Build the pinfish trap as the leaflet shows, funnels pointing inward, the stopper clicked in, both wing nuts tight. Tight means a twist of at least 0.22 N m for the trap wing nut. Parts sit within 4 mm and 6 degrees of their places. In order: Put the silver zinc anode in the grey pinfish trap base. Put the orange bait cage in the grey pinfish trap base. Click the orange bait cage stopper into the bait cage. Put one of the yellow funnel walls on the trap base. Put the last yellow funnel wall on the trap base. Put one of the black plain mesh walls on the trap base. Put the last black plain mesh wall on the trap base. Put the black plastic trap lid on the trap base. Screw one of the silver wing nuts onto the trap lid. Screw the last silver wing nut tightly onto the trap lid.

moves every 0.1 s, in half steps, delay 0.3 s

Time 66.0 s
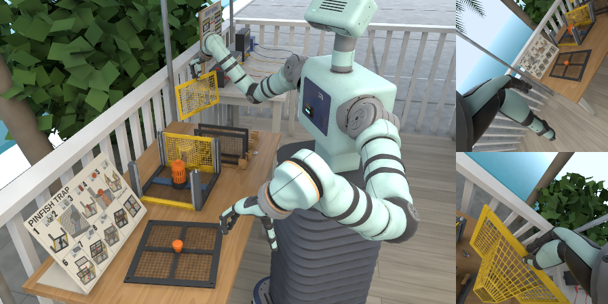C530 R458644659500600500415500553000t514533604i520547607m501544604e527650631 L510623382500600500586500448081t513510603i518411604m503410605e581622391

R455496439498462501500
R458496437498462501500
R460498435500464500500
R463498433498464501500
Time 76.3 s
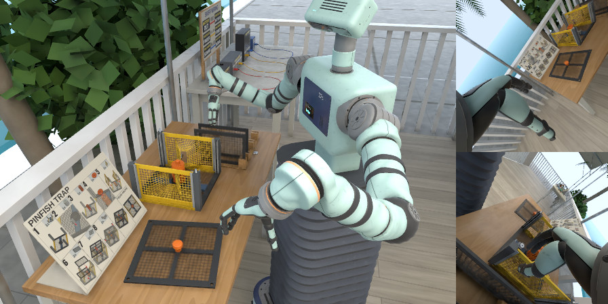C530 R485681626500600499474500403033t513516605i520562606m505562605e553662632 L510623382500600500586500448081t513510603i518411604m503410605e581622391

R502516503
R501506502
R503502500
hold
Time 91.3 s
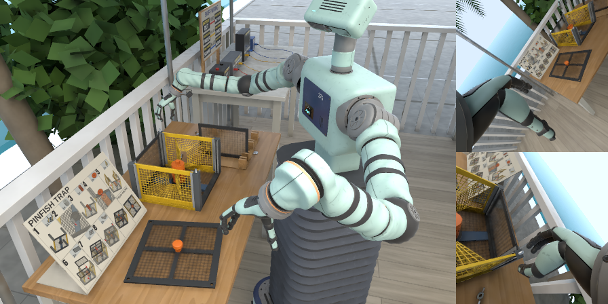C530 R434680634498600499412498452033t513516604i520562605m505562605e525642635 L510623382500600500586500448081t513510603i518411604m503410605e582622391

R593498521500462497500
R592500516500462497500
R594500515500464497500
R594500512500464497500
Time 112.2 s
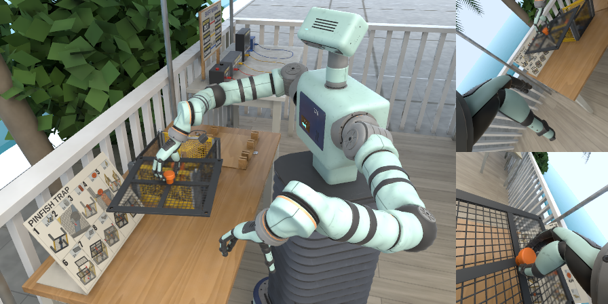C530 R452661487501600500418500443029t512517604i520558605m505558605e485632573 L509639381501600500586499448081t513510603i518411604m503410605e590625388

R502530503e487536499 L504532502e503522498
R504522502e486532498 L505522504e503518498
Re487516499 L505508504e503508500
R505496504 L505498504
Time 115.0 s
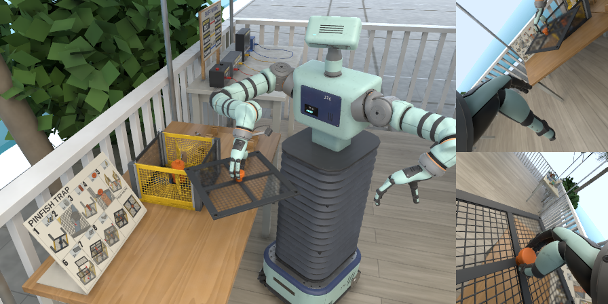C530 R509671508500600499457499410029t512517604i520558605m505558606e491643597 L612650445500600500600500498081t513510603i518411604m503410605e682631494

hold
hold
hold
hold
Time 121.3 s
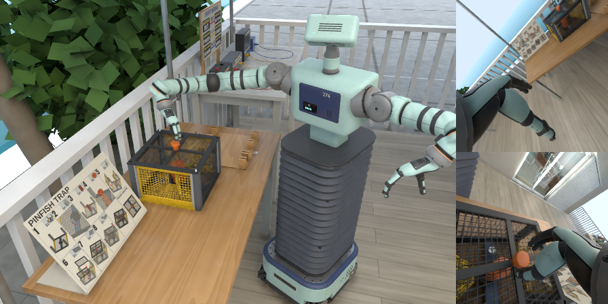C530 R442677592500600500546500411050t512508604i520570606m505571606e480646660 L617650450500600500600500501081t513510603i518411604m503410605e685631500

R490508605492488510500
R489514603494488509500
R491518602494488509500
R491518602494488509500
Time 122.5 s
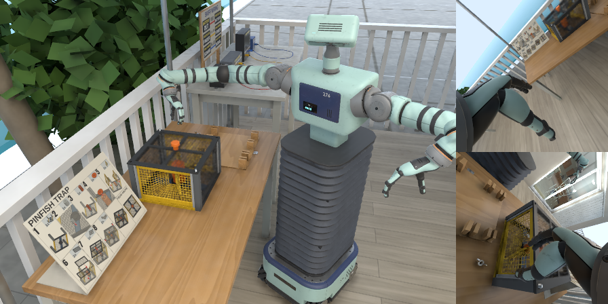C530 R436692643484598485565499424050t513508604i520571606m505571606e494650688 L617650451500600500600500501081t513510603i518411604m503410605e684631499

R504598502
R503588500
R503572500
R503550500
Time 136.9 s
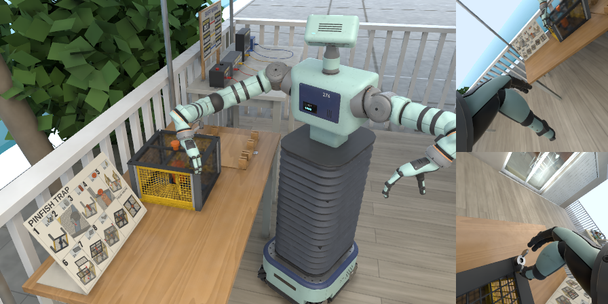C530 R468689542500600500538500407042t507513604i520567605m506568605e482660629 L617650450500600500600500501081t513510603i518411604m503410605e685631500

R521498478499496498500t507499500
R512498472500496500500t507502500
R498496470500496500500t506505500
R488498472t504507500
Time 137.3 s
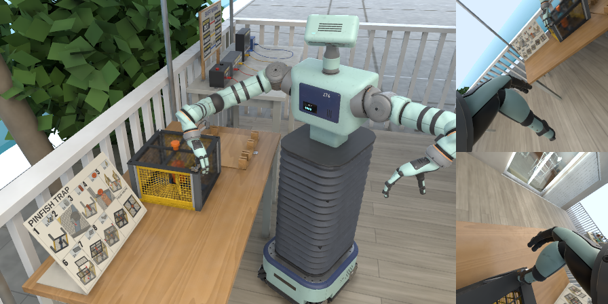C530 R474689540500600500540500408052t509503604i520567605m506568605e483661628 L617650450500600500600500501081t513510603i518411604m503410605e685631500

R479498480498498501500t501509500
R470498489498496501500t496510500
R465498502500496500500t495508500
R469498515500496500500t493506500
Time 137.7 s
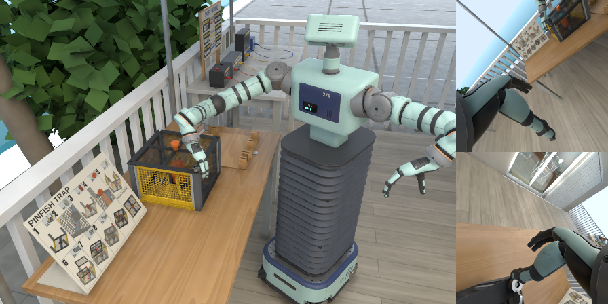C530 R472689534500600500542500409050t520505604i520567605m506568605e484660621 L617650450500600500600500501081t513510603i518411604m503410605e685631500

R475498527498496501500t491503500
R485500535498496501500t490499500
R496500537500496500500t491495501
R511500536500496500500t495493501
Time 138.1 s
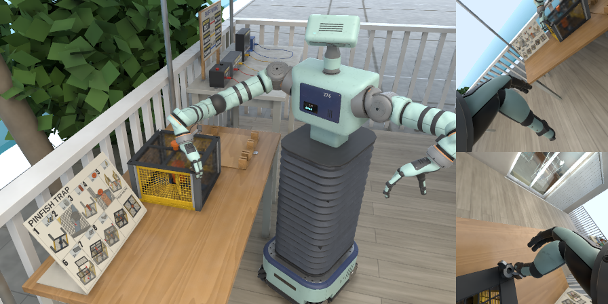C530 R466689536500600500544500410038t517517604i520567605m506568605e484658620 L617650450500600500600500501081t513510603i518411604m503410605e685631500

R522498528500496500500t498492501
R530496518500496500500t501493500
R532496504500496500500t503494500
R531498493499496498500t505496500
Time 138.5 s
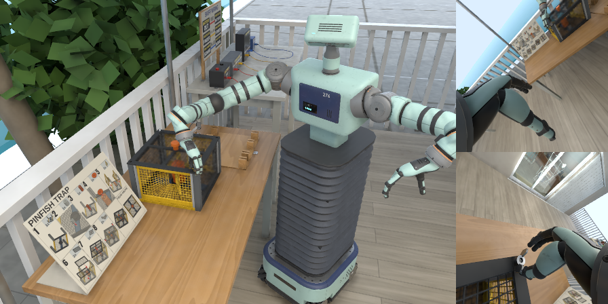C530 R468690542500600500547500412042t507513605i520567605m506568605e483660627 L617650450500600500600500501081t513510603i518411604m503410605e685631500

R526498482499496498500t507499500
R518498473t508501500
R505496469500498500500t507504500
R494496470500496500500t506507500
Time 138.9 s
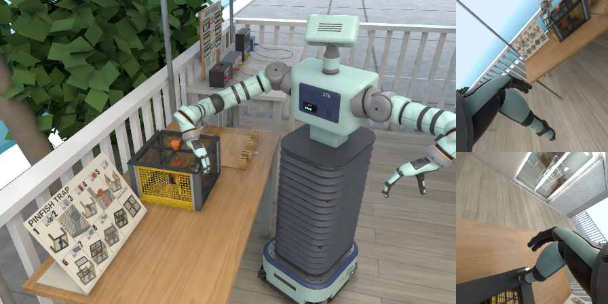C530 R474690541500600500550500413051t508504604i520567605m506568605e483661627 L617650450500600500600500501081t513510603i518411604m503410605e685631500

R483498475500496500500t503509500
R472498485500496500500t498509500
R467498499t495508500
R468498510498496501500t494506500
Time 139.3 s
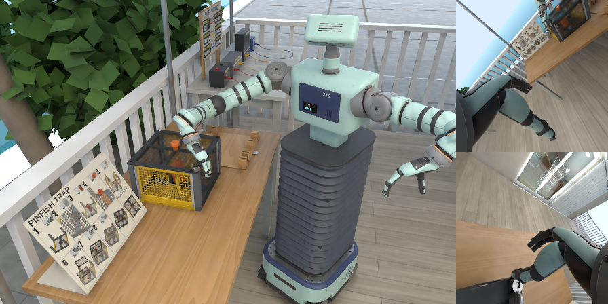C530 R473690535500600500552500414050t519505604i520567605m506568605e485659619 L617650450500600500600500501081t513510603i518411604m503410605e685631500

R472498522t492504501
R477500530498496501500t490500501
R489500537500496500500t491495501
R505500538500496500500t494493500
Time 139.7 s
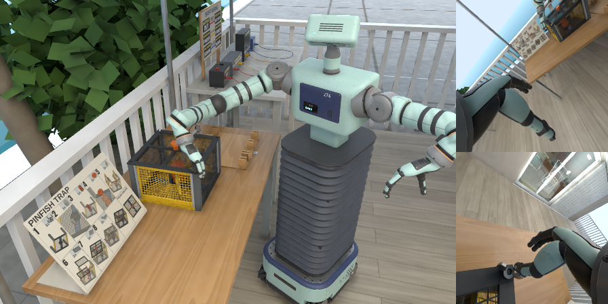C530 R467690536500600500554500416038t518517604i520567605m506568605e485658618 L617650450500600500600500501081t513510603i518411604m503410605e685631500

R518498533500496500500t497492500
R524498524500496500500t500492500
R518496515t503493500
Rt505495500
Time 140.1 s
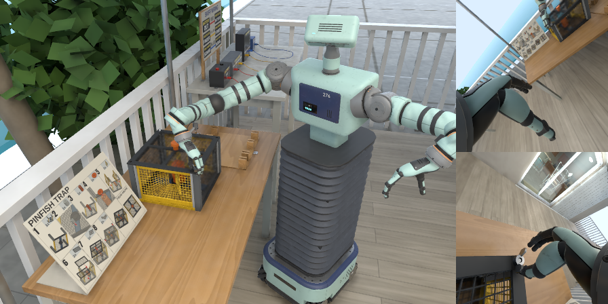C530 R468690542500600500556500417041t507514604i520567605m506568605e483659625 L617650450500600500600500501081t513510603i518411604m503410605e685631500

Rt506497500
R501498502t506499500
Rt506500500
Rt503500500i500497500m500497500
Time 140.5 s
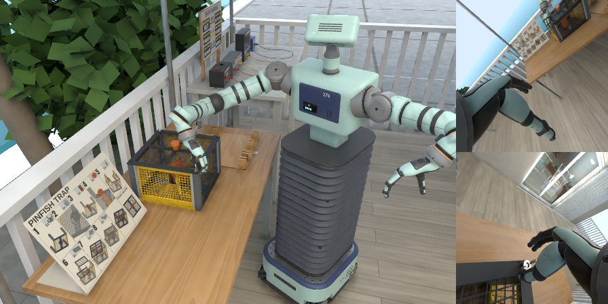C530 R470690544500600500557500418048t509507604i520567605m506568605e483660627 L617650450500600500600500501081t513510603i518411604m503410605e685631500

R498496504t502501500i500492500m500491500
R495496506t501503500i500493500m500493500
R493498507t501513500i500497500m500497499
R490498507t502527496i499492498m499492497
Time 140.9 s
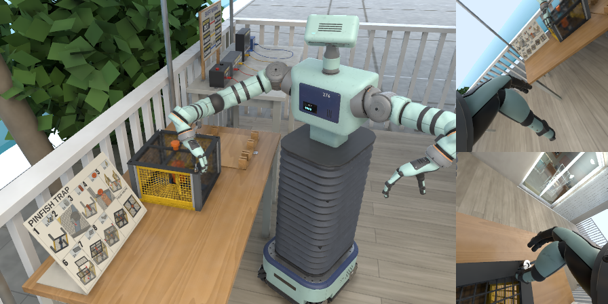C530 R470690544500600500557500418046t512505604i520564605m506564606e483660627 L617650450500600500600500501081t513510603i518411604m503410605e685631500

R490498507t503537490i499485496m499486494
R493496505500502500500t503532489i499486496m499486495
R500494503500514500500t504527489i499487496m500487496
R504496499500528500500i499491497m500486495e503514515
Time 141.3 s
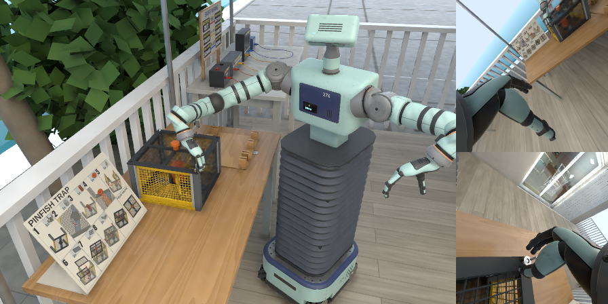C530 R467690545500600500557500418015t513526602i519553603m505553602e483660627 L617650450500600500600500501081t513510603i518411604m503410605e685631500

R504496499500544500500t502517492i499493498m500489496
R503498500500560500500t502510496i499498500m499493498
R502498499500580500500t501503499i500503501m499497499
R502498499500594500500t502500500i500504502m499498500
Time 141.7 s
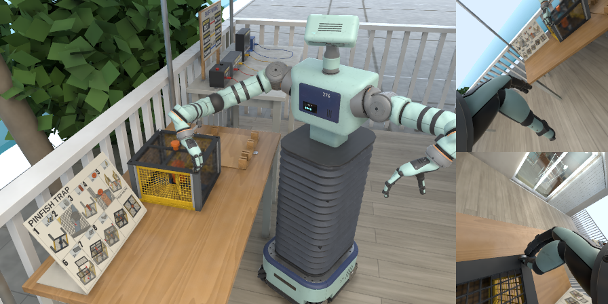C530 R467690545500600501539501408004t512532602i519545602m506551603e483662631 L617650450500600500600500501081t513510603i518411604m503410605e685631500

R502500499498598501500t502497501i500505502m499500500e500504517
R502500499498598501500t503500501i500499501m500495500
R502500499497586500500t504498501i500499500m500496500
R500500500497572500500t505498502
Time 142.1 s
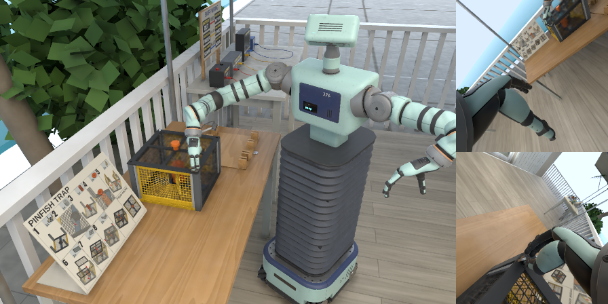C530 R467690544500600501474501403007t509531602i519549604m505552604e482662637 L617650450500600500600500501081t513510603i518411604m503410605e685631500

R501500502500560500500t507497502i501506501m499502500
R501500502501550502500
R500500503501540502500t508497502
R500500503500536500500
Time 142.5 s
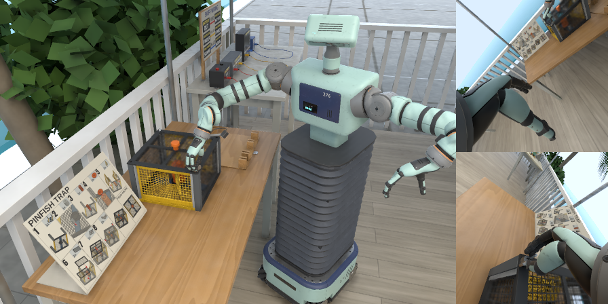C530 R467690543501600500427500432010t504529603i519549604m507553605e482661633 L617650450500600500600500501081t513510603i518411604m503410605e685631500

R500500503500534500500t510496502i500501500
R498500504500534500500m499500500
R498500504500532500500
R500500503501526502500
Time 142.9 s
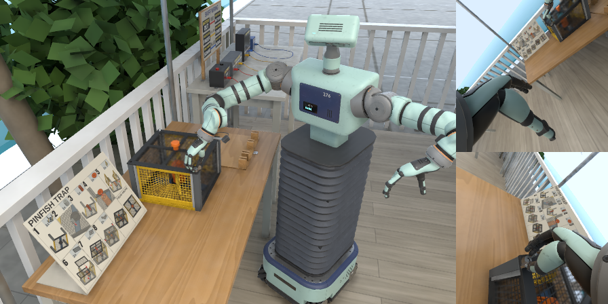C530 R467690543500600500411500454013t502528603i520554605m507555605e483661628 L617650450500600500600500501081t513510603i518411604m503410605e685631500

R501500504501516502500
hold
hold
Rt510499501
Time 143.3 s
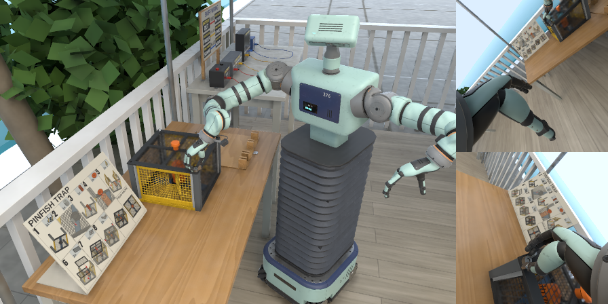C530 R467690543500600499405500470015t501527603i520554605m507555605e484661624 L617650450500600500600500501081t513510603i518411604m503410605e685631500

R499500506502500499500i500501500
R499500506502490499500t509496501i500504500m498502500
R499500506500478500500t508491501i500509500m499508500
R500500507500470500500t508487501i500511500m499512500
R500498507500468500500t509488501i500509500m500512500
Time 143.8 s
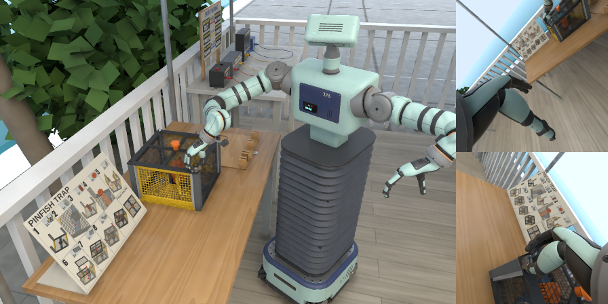C530 R467690543500600500405500468017t502525603i520555605m507555605e484661625 L617650450500600500600500501081t513510603i518411604m503410605e685631500

R499496506500470500500t509491501m499508500
R501490504500472500500t504496500m499503500
R501472504500482500500t501499500m499500500
R499454513500492500500t499501500
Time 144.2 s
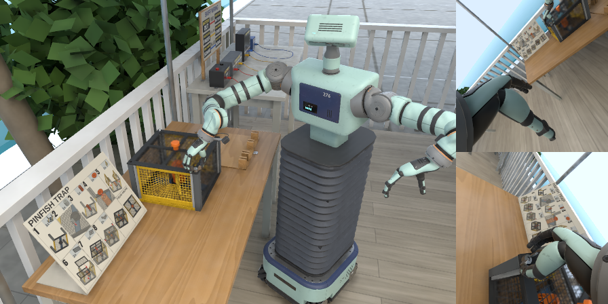C530 R467690544500600500415500447041t511513604i520566605m507567605e483662630 L617650450500600500600500501081t513510603i518411604m503410605e685631500

R497442534m500499500
R495442559503498500500m500499500
R494458585503496500500
R492478603504496502500
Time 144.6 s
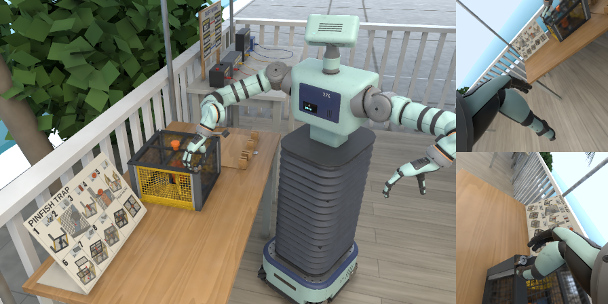C530 R467683546500600500422500438044t513511604i520567605m506568605e481657634 L617650450500600500600500501081t513510603i518411604m503410605e685631500

R490490612504496502500
R490492612504494502500
R489492610506494501500e522468609
R489494610506496501500e532460609
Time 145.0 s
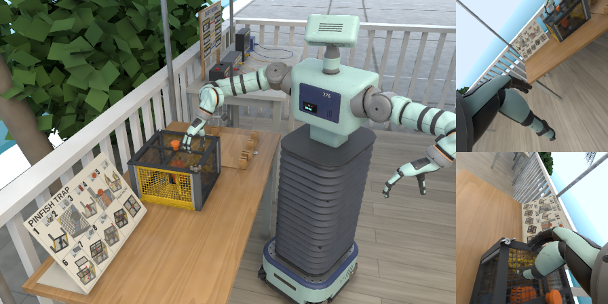C530 R466676564498600502423499436043t513512604i520567605m506567605e480651655 L617650450500600500600500501081t513510603i518411604m503410605e685631500

R490502612504496502500e545448613
R492508611504494502500e556436608
R494512607504494502500e562460596
R493516602504494502500e563516580
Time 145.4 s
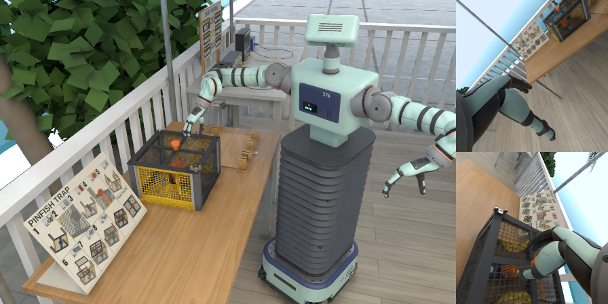C530 R463675588495600504426499432043t513512604i520567605m506567605e487642680 L617650450500600500600500501081t513510603i518411604m503410605e684631499

R491518606506494501500e568560572
R489520610506496501500e574570568
R490522612505496504500
R490526612505496504500
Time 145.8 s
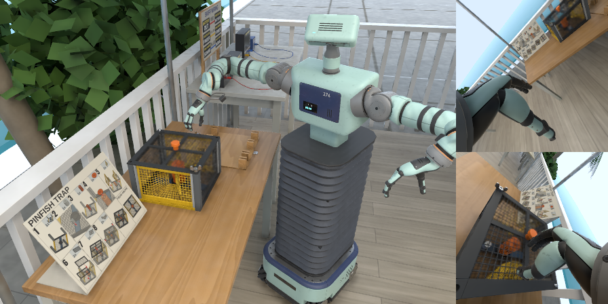C530 R462678610493600505430499428043t513512604i520567605m506567605e502644698 L617650450500600500600500501081t513510603i518411604m503410605e685631500

R491528609505496504500
R491536606505496504500
R492542603505496504500
R493548602504496502500
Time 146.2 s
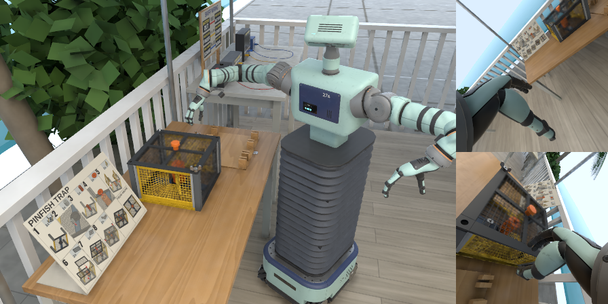C530 R459683634491599507433499426043t513512604i520567605m506567605e520657710 L617650450500600500600500501081t513510603i518411604m503410605e684631499

R492550601504496502500
R494550599505496504500e556538500
R496550598505496504500
R493550598505496504500
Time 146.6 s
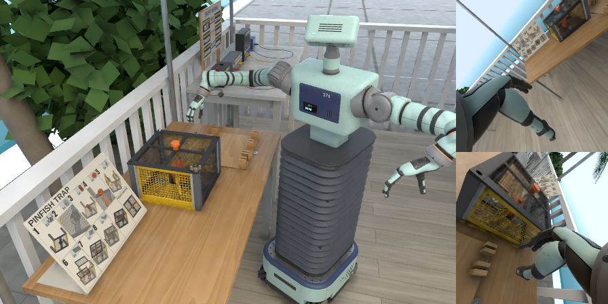C530 R458693656488599508436499423043t513512604i520567605m506567605e535666713 L617650450500600500600500501081t513510603i518411604m503410605e684631499

R493550598504496502500
R494550597504496502500
R494548597505494504500
R493550595505494504500
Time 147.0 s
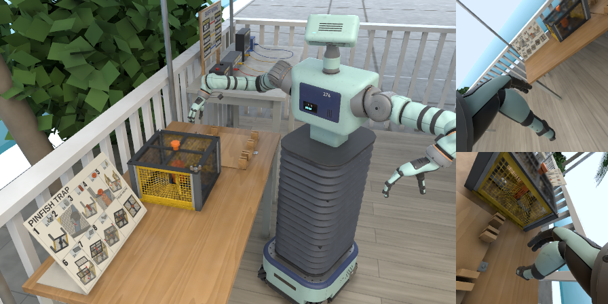C530 R456704677485598510439499421043t513512604i520567605m506567605e544672712 L617650451500600500600500501081t513510603i518411604m503410605e684631499

R495556579e495528482
R497562558502498503500e491532477
R499552533e495524482
R499536513
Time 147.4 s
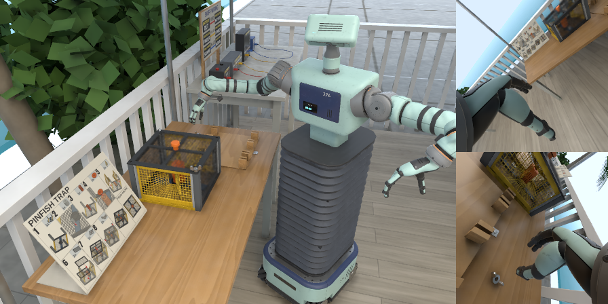C530 R454718700483598512443500418043t513512604i520567605m506567605e545677709 L617650451500600500600500501081t513510603i518411604m503410605e684631499

R500520503
R500510500
hold
hold
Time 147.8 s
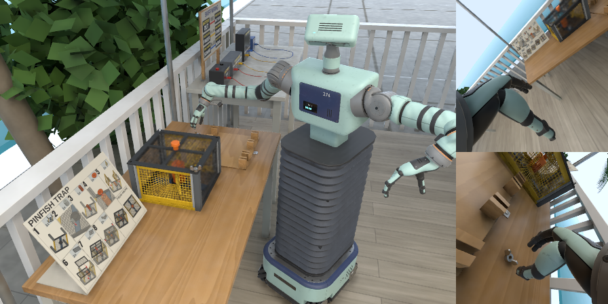C530 R454727704481598512444499417043t513512604i520567605m506567605e544681706 L617650451500600500600500501081t513510603i518411604m503410605e684631499

R501498502
hold
hold
hold
hold
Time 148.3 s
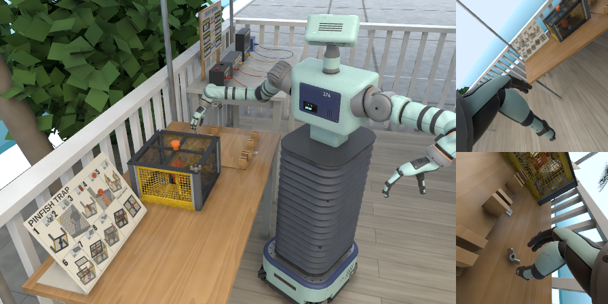C530 R454728704481597513443500418043t513512604i520567605m506567605e544681706 L617650451500600500600500501081t513510603i518411604m503410605e684631499

hold
R502498499
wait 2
R502498499500506500500t500502500i500498500m500498500
R500502497500514500500t500505500i500495500m500495500
R499506496500518500500
R501510494500518500500t500505500i500495500m500495500
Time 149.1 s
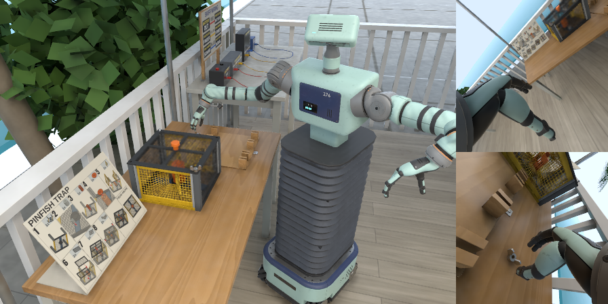C530 R454728704482597513442500419043t513512604i520567605m506567605e544682706 L617650451500600500600500501081t513510603i518411604m503410605e684631499

R502524496500512500500t500504500i500495500m500495500
R502536499500506500500t500504500i500495500m500495500
R501536502t500504500i500495500m500495500
R501528502t500504500i500495500m500495500
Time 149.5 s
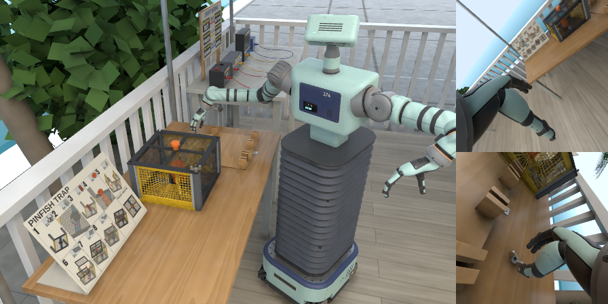C530 R454732702484598515433500426030t513517605i520561605m505560605e546684704 L617650450500600500600500501081t513510603i518411604m503410605e684631499

R500516500t500504500i500495500m500495500
R501506502t500505500i500495500m500495500
Ri500495500m500495500
Rt500505500i500495500m500495500
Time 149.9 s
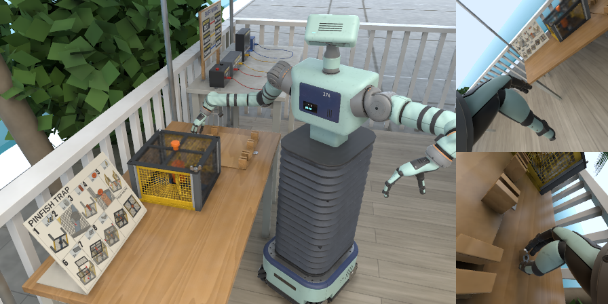C530 R454738702484598515432500427020t513522605i520554605m505554605e546687702 L617650451500600500600500501081t513510603i518411604m503410605e684631499

R501500502t500501500i500495500m500499500
Rt500502500i500499500m500499500
R501500502t500506498i499498499m500497499
Rt500509497i499497498m500496498
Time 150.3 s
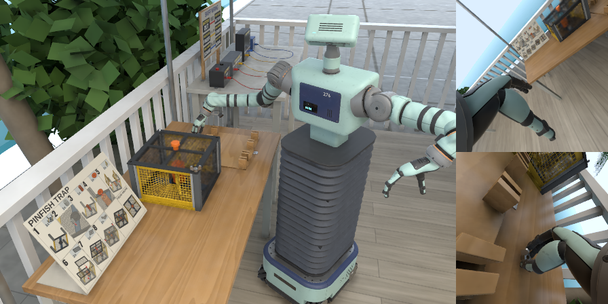C530 R454738702484597515432500427013t513525605i520550606m506550606e546687702 L617650450500600500600500501081t513510603i518411604m503410605e684631499

hold
Rt500508498i500496499m499495498
hold
hold
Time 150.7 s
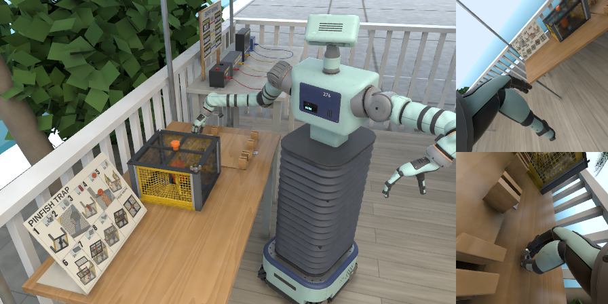C530 R454739702484597515432500427011t513526604i520549605m506550605e546687702 L617650450500600500600500501081t513510603i518411604m503410605e684631499

R501476502
R500450500
R497424492500498500500t500506499i499498500m500497499e502472523
R492408481500494500500m500496499e494464526
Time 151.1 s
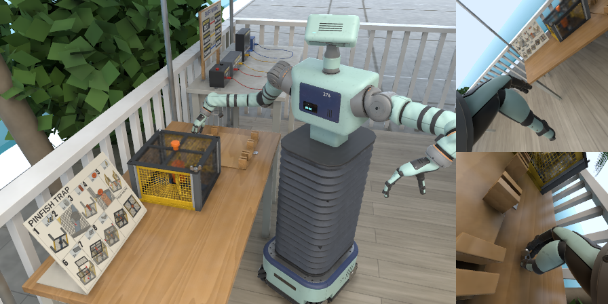C530 R454737703484597515432500427011t513526604i520549605m505550605e546686703 L617650450500600500600500501081t513510603i518411604m503410605e684631499

R482406464500486500500i499498499e477460526
R475416447500476500500t501507498i499497498
R466426431499470498500t501508498m500496498
R461436423497468500500t501509498
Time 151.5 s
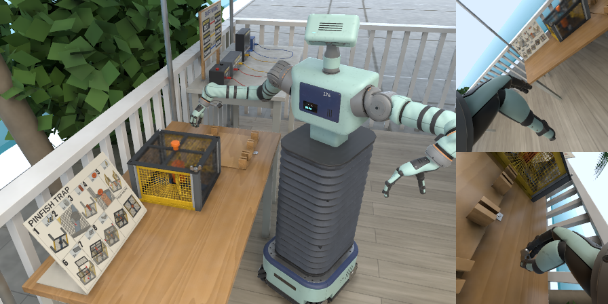C530 R452719698483597515436501423011t513525605i520549606m505550606e544678708 L617650451500600500600500501081t513510603i518411604m503410605e684631499

R460442418498466501500
R462442417498466501500
R461442420498466501500t500508498m500495498
R461442420500466500500
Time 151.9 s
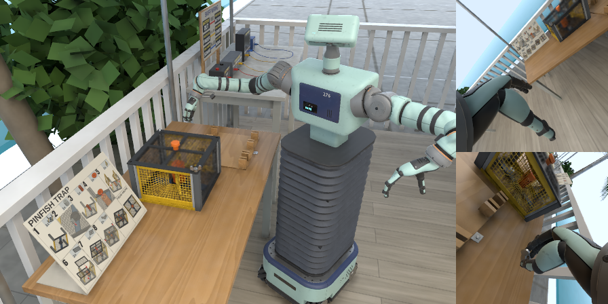C530 R444705681480597511456501410011t513526605i520549605m505550606e531671709 L617650451500600500600500501081t513510603i518411604m503410605e684631499

R461442420500466500500
R462442417497466500500
R462442417497466500500e422464447
R462446417498466501500e422466437
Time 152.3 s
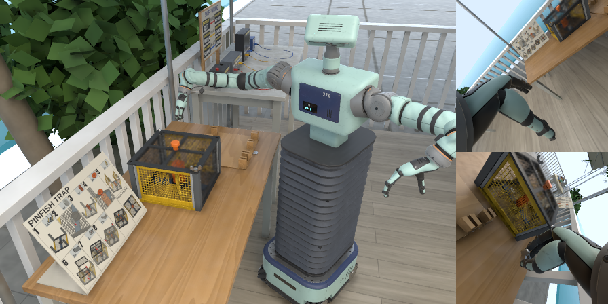C530 R434693663478597505481501402011t513526605i520549605m505550606e514662704 L617650450500600500600500501081t513510603i518411604m503410605e684631499

R459456414498466501500e424470426
R459466414498468501500e430478417
R462482421500472503500
R470498436500476503500
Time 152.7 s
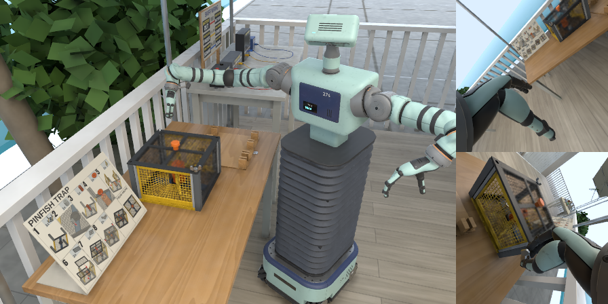C530 R425682644479598499507500400011t513526605i520549605m505550606e497654690 L617650451500600500600500501081t513510603i518411604m503410605e684631499

R483514458498484501500
R495522482
R499518496
R503510500501500502500t500506498i500498500m500496498
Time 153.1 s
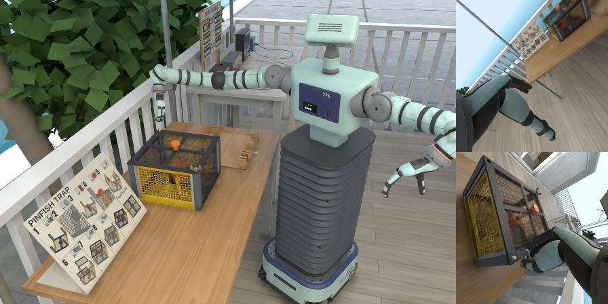C530 R418682629479598494525500403011t513526605i520549605m505550606e487653674 L617650450500600500600500501081t513510603i518411604m503410605e684631500

hold
R501500502
hold
hold
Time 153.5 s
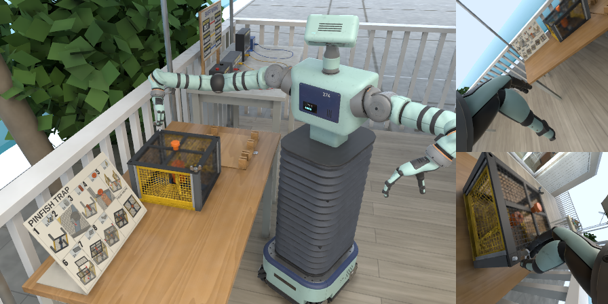C530 R418684629478597495526500403011t513526605i520549605m506550606e487654673 L617650451500600500600500501081t513510603i518411604m503410605e685631500

hold
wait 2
R503496500
hold
hold
